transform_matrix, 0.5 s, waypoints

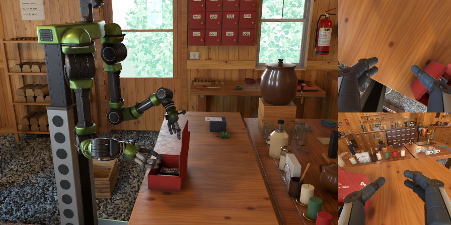R 477 -415 1051, 95 2 -31, 2 -100 -1, 40, tips 0 -29 145, 12 28 147, -12 28 146. L 455 130 954, 15 8 -99, 53 -85 1, 71, tips 0 45 145, 12 -44 147, -12 -44 147. Base. Camera 772 -1631 1650, -19 93 -30, 98 19 -1
right matrix: 0.314 0.017 0.949 0.477 -0.002 -1.000 0.018 -0.415 0.949 -0.007 -0.314 1.051; gripper: 0.040; thumb: 0.000 -0.029 0.145; index: 0.012 0.028 0.147; middle: -0.012 0.028 0.146
left matrix: 0.838 0.526 0.146 0.455 0.519 -0.851 0.084 0.130 0.168 0.006 -0.986 0.954; gripper: 0.071; thumb: 0.000 0.045 0.145; index: 0.012 -0.044 0.147; middle: -0.012 -0.044 0.147
base: 0.000 0.000 0.000

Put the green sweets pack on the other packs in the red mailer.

right matrix: 0.314 0.016 0.949 0.477 -0.001 -1.000 0.017 -0.415 0.950 -0.007 -0.314 1.050
left matrix: 0.454 0.887 0.081 0.579 0.873 -0.461 0.158 0.299 0.177 -0.001 -0.984 0.955; gripper: 0.072
